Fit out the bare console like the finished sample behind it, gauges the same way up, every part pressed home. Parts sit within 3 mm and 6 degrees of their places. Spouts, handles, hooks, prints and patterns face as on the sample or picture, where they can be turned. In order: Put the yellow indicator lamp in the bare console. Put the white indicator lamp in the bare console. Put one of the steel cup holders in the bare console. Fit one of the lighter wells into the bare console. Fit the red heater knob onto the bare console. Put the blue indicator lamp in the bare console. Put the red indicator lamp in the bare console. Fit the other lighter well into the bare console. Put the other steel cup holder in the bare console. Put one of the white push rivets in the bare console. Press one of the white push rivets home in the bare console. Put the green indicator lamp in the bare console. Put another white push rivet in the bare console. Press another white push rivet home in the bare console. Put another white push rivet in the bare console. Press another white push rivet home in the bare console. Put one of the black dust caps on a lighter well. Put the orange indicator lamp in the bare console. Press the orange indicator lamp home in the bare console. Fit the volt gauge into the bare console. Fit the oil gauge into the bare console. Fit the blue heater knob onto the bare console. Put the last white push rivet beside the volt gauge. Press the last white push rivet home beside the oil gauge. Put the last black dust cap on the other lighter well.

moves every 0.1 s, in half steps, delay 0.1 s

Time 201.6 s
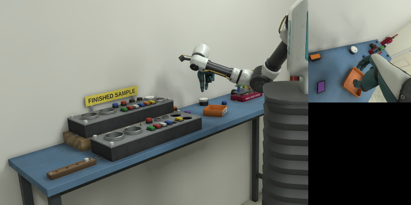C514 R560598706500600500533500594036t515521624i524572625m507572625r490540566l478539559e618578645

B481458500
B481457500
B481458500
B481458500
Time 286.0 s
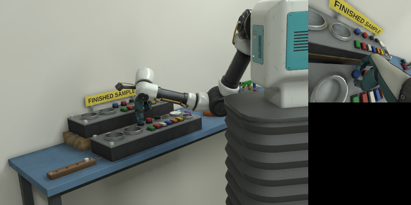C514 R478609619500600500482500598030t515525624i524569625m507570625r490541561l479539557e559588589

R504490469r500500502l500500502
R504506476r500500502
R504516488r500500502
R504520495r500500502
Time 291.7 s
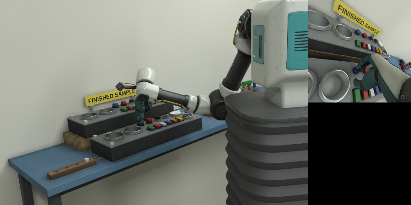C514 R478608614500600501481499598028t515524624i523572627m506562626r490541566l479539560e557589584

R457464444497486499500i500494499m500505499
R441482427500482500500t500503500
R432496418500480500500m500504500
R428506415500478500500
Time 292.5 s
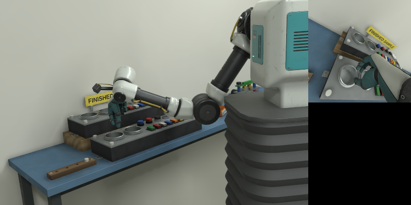C514 R452605583501600500455500589023t515528625i524566626m506566625r490541566l479539560e537583552

R432514418501478502500
R434520416501478502500
R436526420498480501500
R448534434498484501500
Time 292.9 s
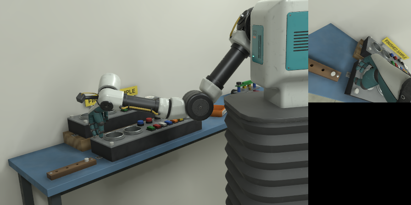C514 R437609564501600500441500581023t515528625i524566626m506566625r490541566l479539560e529575542

R463542455499488503500
R481540474499494503500
R495530492
R502516499
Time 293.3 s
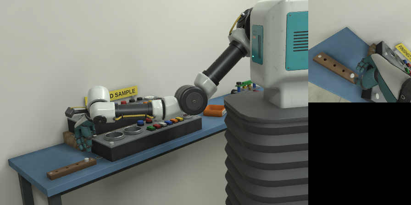C514 R429618556500600500435500576023t515528625i524566626m506566625r490541566l479539560e526572540

hold
hold
hold
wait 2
R503498501
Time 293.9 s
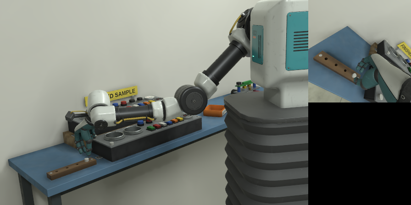C514 R429619556500600500435500576023t515528625i524566626m506566625r490541566l479539560e526572540

hold
hold
R503504498
R503512498
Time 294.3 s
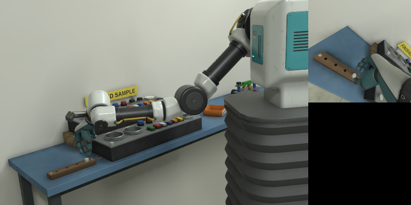C514 R430620556500600500435500576023t515528625i524566626m506566625r490541566l479539560e526572540

R503518498
R502520499
R502518499
R502510499
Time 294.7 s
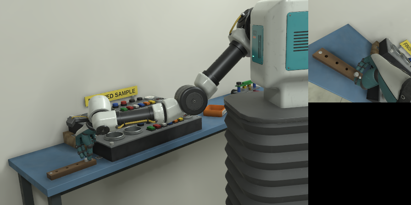C514 R430625556500600500435500576023t515528625i524566626m506566625r490541566l479539560e526572541

R503502498
hold
hold
Rt500506500i500494500m500495500
hold
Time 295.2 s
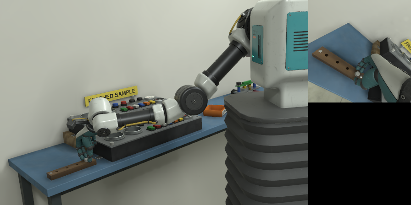C514 R430626556500600500435500576023t515528625i524566626m506566625r490541566l479539560e527572541

R502498499t500506500i500499500
Rt500505500m500495500
Rt500505500m500495500
Rt500506500m500495500
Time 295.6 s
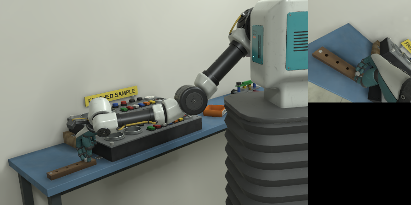C514 R430626556500600500435500576013t515534625i524564626m506559625r490541566l479539560e526572541

Rt500505498i500497499m500499499
Rt501509497i500494499m500498498r500500499l500500499
Rr500500497l500500498
R502498499l500500497
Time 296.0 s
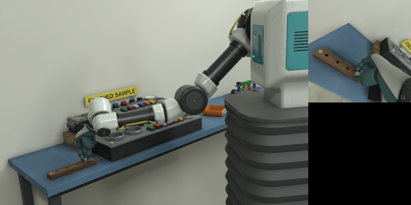C514 R430626556500600500435500576010t515535625i524561625m506558625r490541565l479539559e526572541

Rr500500497
Rl500501498
hold
R502496499
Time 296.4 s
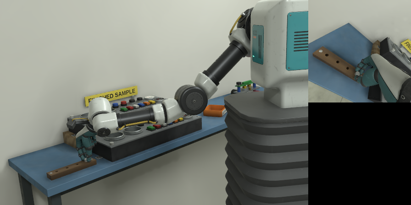C514 R430626556500600500435500576009t515535625i524560625m506558625r490541562l478540556e526572541

R502482499
R503462501t500508498i499497499m500495499
R514436510500504500500t500509497i499496498m500495498r500501499l501500499
R526416521500508500500
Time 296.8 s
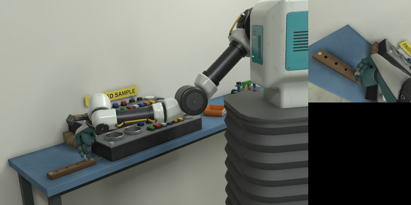C514 R431618557500600500436500577008t515536625i524561625m506558625r490541561l478540556e527573541

R530420528500510500500t501512496i499494498m499494497r500501498l500500498
R530434528500510500500
R522454519502506499500t501514495m500493497r499501498l500501498
R514472510502504499500
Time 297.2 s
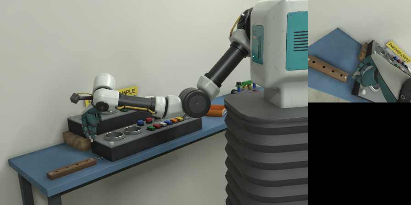C514 R436604563500600500441500581007t515537624i524560625m506558625r490542559l478540554e529575542

R508486505t501516495i499492498m500492497r500501498l500501498
hold
hold
Rt501516494i498492497m499491496r500500498l500500499
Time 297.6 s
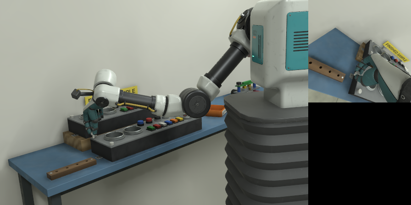C514 R437603564500600500442500581007t515537625i524560625m506558625r490543558l478541552e529575542

hold
B496498497
B488495491
Rt500511496i499494498m500494497 B479491485
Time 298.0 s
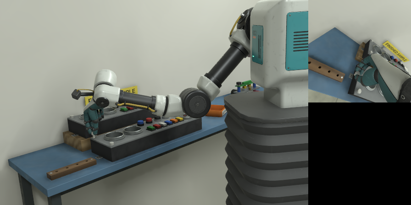C514 R439603566500600500443500582006t515537624i524560625m505557625r490543556l478541551e532575544

B471488479
B464485474
B457483469
B453481465
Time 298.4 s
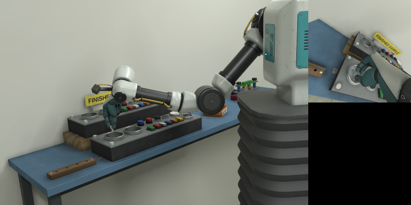C514 R459603586500600500449500586007t515537624i524560625m505557625r490543556l478541551e550576556

B450480463
B448479462
B448480462
R500496496 B449480463
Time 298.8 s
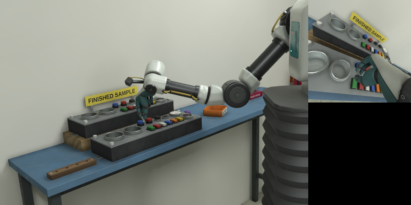C514 R491603612500600500460500591007t515537624i524560625m505557625r490543556l478541551e577576571

B452481465
B455482467
B461484470
B468486476
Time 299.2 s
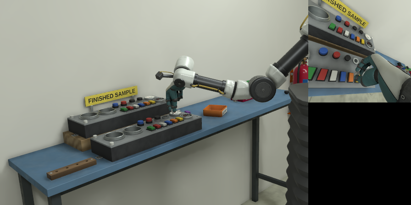C514 R521603630500600500469500595007t515537624i524560625m505557625r490543556l478541551e602575582

B475489482
B483493488
B492497493
hold
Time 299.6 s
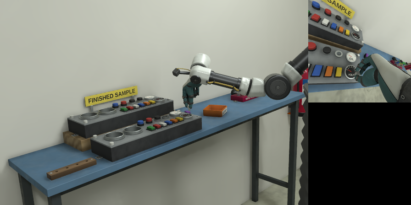C514 R534603637500600500473500596007t515537624i524560625m505557625r490543556l478541551e612575585

hold
hold
hold
hold
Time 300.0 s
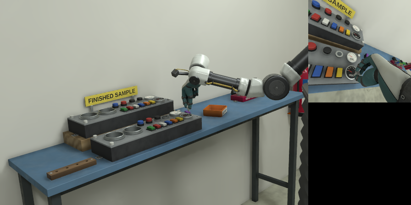C514 R532603637500600500473500596007t515537624i524560625m505557625r490543556l478541551e612575585

hold
hold
hold
R502498499t499511496
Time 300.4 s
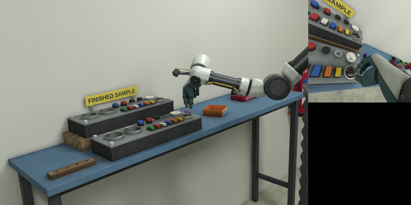C514 R533603637500600500473500596007t515537624i524560625m505557625r490543556l478541551e612575585

R515500505500504500500
R528506510500508500500
R540516517500510500500
R543522522500510500500
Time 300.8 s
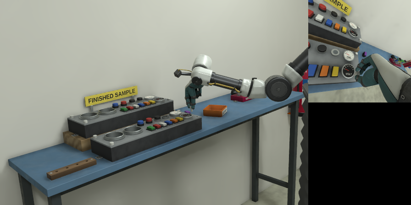C514 R538605640500600500478500598007t514536624i524560625m505557625r490543556l478541551e616578587

R528522513500508500500t500513496m500493497
R512518504
R503510498i499494498
hold
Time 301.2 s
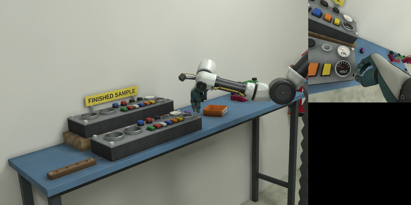C514 R542610642500600500481500598007t514537624i524560625m506557625r490543556l478541551e619581588

Rt500514496
Rt501514495m500492496
Rt501515495i499493498
R501500497503500501500
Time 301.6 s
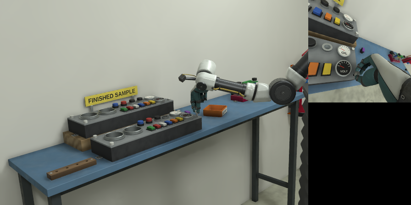C514 R542610642500600500481500598007t515537624i524560625m506557625r490543556l478541551e619581588

R501504497506500501500
R502508496506500501500
R502512496t501516494
R502512499i498492497m500491495
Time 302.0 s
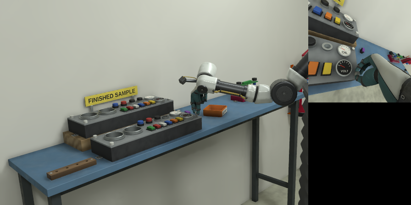C514 R542613642500600503481497598006t515537624i524559625m506558625r490543556l478541551e620582587

R502510499
R502504499
hold
R501496497
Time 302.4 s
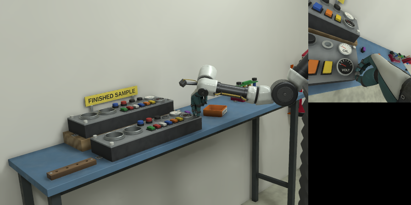C514 R542614642500600503481497598007t515537624i524559625m506557625r490543556l478541551e620582587

hold
Rt501512496i499495498m500493497
Rt500504499i500498499m500498499
Rt500499500i500501500m500501500
Rt500497500i500503500m500503500
Rt500495500i500505500m500505500
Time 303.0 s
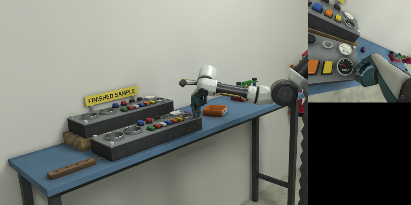C514 R542614642499600503481497598009t514535625i524560625m506559625r490543556l478541551e620582587

Rt500492499i500508500m500507500r500500503l500499501
Rt500494499i500504500r500499504l501498505
Rt500497500i500501501r500498507l501499504
Rr500499504l501499503
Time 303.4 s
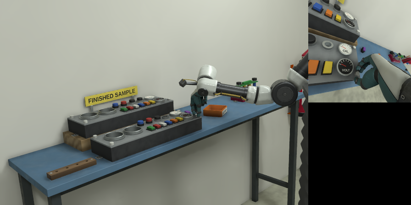C514 R542614642499600503481497598023t514528624i524567625m506565625r490542559l478540554e620582587

R502484499497500499500r500501503l500500502
R501472502494500499500m500499500r500500502
R499474517l500500502
R500484529t501500500r500500502
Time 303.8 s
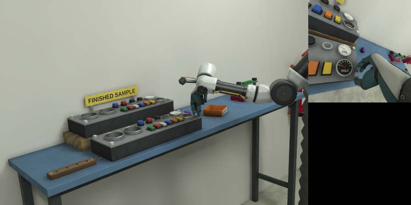C514 R541611643500600500481500598023t514528625i524566626m506566625r490541564l478539557e619581589

R501500523r500500502l500500502
R501510513
R501518502r500499501
R502520496500500500500l501500501
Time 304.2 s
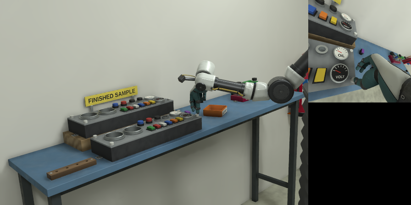C514 R541612648500600500481500598023t515527625i524566626m506565625r490541566l478539559e618580592

R504528495
R502534496t501501500
R503534498
Rt501500501
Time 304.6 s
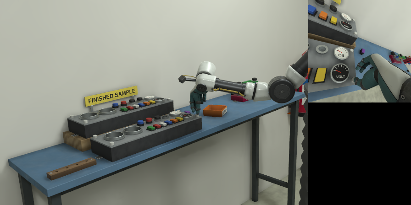C514 R541612647498600500481500598021t514529624i524566626m506565625r490540566l479539559e619580592

hold
Rt502500501
R503530498t502500501
R503516498
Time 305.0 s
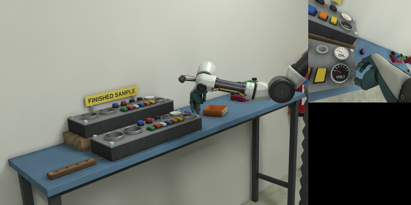C514 R541612647498600499481500598022t514528624i524566626m506565625r490540566l479539559e618580592

R503498501t503500501
R503472505t502499501
R510450512503498501500t501494500i500505499m500506500
R531452533503494501500t499493500i500507500m500507501
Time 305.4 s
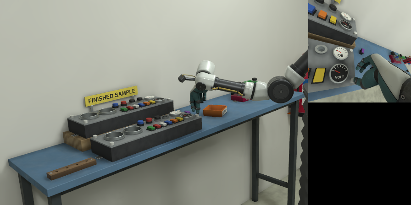C514 R542609649500600499481501598022t516528625i524566626m506565625r490540566l479539559e618580593

R552472559502492499500
R562490577500490500500m500503500
R565502586500488500500
R564508587500488500500
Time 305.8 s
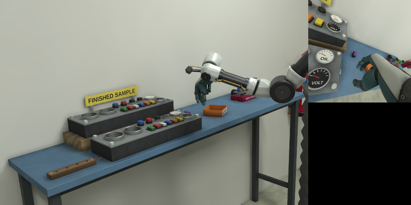C514 R553605663500600500475500597035t516522625i524572626m506572626r490540566l479539559e629583607

R562510584500488500500
R556508571500490500500
R546504556501492502500
R531502537
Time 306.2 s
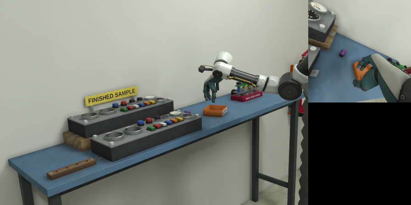C514 R565608681500600499466501594036t515521625i524572626m506572625r490540566l479539559e643582622

R519498521500498500500
R508498509
R503498501
hold
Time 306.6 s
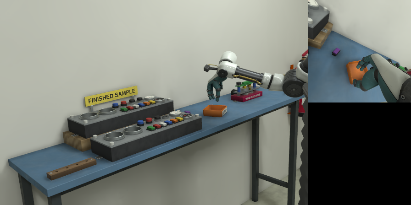C514 R569608686500600499465501594036t515521625i524572626m506572625r490540566l479539559e645581625

hold
B500498499
B499494495
B498487489
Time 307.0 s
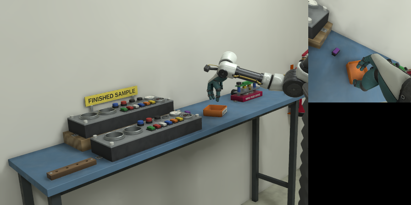C514 R570608687500600500465500594036t515521625i524572626m506572625r490540566l479539559e646581626

B497480484
B496473479
B495467475
B495463471
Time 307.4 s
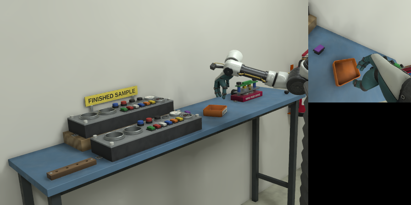C514 R584608703500600500471500596036t515521625i524572626m506572625r490540566l479539559e657581637

B494460468
B493457466
B493455464
B493455464
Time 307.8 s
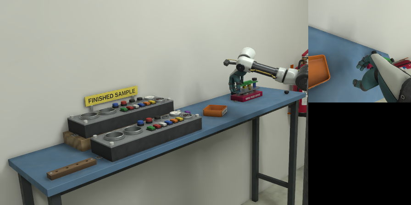C514 R609608727500600500481500598036t515521625i524572626m506572625r490540566l479539559e675581654

B493456465
B493457466
B494461468
B495465472
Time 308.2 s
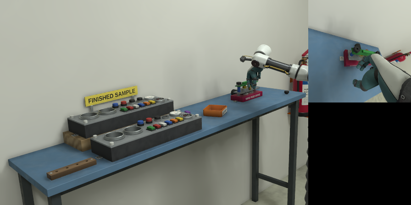C514 R638608749500600499492501600036t515521625i524572626m506572625r490540566l479539559e695582669

B495470476
R497494495502500499500 B496475480
B497481485
B499488490
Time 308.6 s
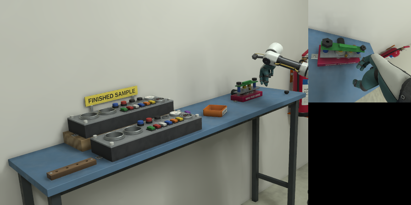C514 R656608760500600500498500600036t515521625i524572626m506572625r490540566l479539559e707582677

hold
hold
hold
hold
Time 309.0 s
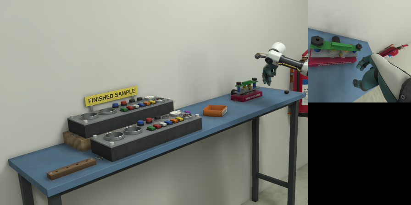C514 R657608761500600500499500600036t515521625i524572626m506572625r490540566l479539559e709582677

hold
hold
hold
hold
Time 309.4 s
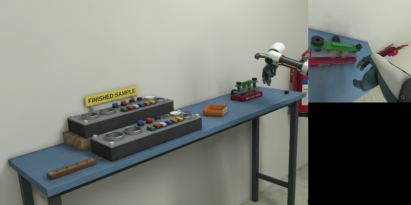C514 R658608762500600500499500600036t515521625i524572626m506572625r490540566l479539559e709581678

hold
R513498506500498500500
R531502518500496500500
R554508536500494500500
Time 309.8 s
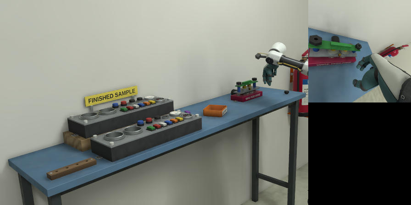C514 R661609764500600500497500600036t515521625i524572626m506572625r490540566l479539559e712581679

R576512551500490500500
R587516558500488500500
R587516558501488502500
R587518558501490502500
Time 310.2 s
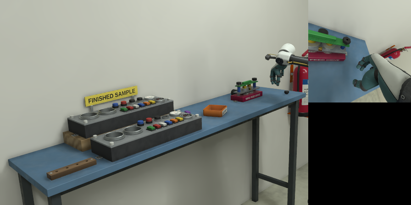C514 R679613776500600499489501599036t515521625i524572626m506572625r490540566l479539559e728573686

R584520556502490499500
R572526549502490499500
R556528538501492502500
R533526522
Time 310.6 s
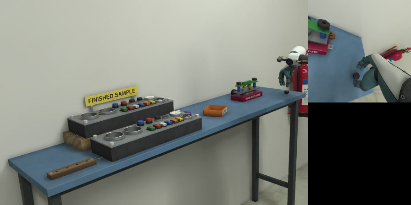C514 R694619788500600499482501598036t515521625i524572626m506572625r490540566l479539559e734567690

R514520507
R503510498502500499500
hold
hold
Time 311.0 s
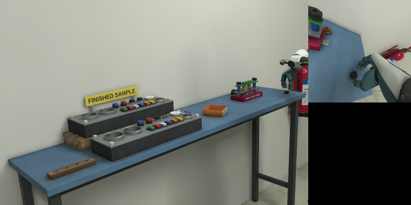C514 R696623789500600500481500598036t515521625i524572626m506572625r490540566l479539559e733568690

hold
R499504498
R498512497
R498518497
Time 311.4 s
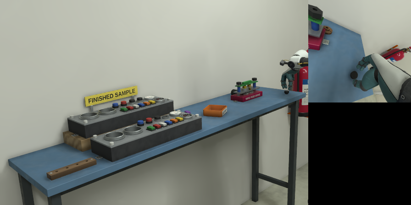C514 R696624789500600500481500598036t515521625i524572626m506572625r490540566l479539559e732568690

R499522498
R499516498
R500510496
hold
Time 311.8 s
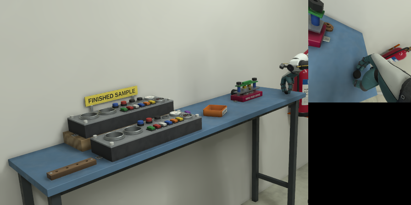C514 R696629789500600500481500598036t515521625i524572626m506572625r490540566l479539559e729570690

hold
R501496497t500507500i500493500m500494500
Ri500488500m500488500
Rt500507500i500493500
